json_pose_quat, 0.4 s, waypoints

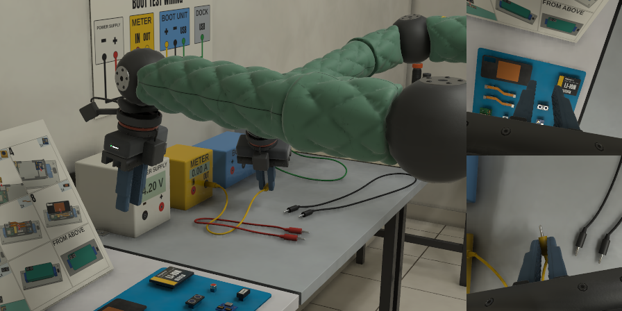R 846 -226 819, -2 -42 -91, -100 4 0, 10. L 991 271 936, 16 -6 -98, -29 -96 1, 24. Base. Camera 587 1404 1349, 19 -94 -27, -98 -20 1
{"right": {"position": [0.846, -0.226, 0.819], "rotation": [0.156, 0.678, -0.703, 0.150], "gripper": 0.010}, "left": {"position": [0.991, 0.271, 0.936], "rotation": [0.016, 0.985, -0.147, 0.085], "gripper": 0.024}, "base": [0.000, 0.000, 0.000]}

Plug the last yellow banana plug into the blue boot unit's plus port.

{"right": {"position": [0.867, -0.285, 0.836], "rotation": [0.095, 0.877, -0.430, 0.194], "gripper": 0.000}, "left": {"position": [0.991, 0.270, 0.936], "gripper": 0.025}}
